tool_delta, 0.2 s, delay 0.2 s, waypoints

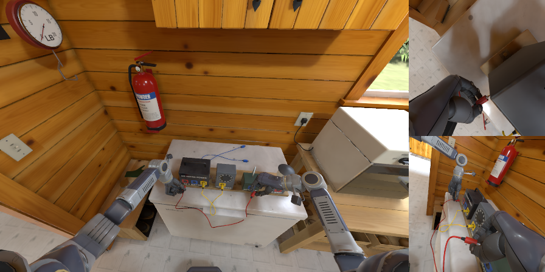R 235 637 314, -34 94 -7, -74 -22 64, 2, tips 15 35 124, 16 59 126, 7 45 63, -10 43 56, -22 42 51. L -118 758 390, 78 62 -10, 62 -78 -7, 7, tips 14 -43 123, 24 -66 125, 6 -63 125, -10 -43 56, -22 -42 51. Base. Head 0 42. Camera 828, 0 67 74, 100 0 0

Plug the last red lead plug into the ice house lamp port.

R501499499500500500498t501509498i501491497r500500500l500500500 L510500496501502496493t502484493i499510497m500508497r500500500l500500500 B500500500 E500500
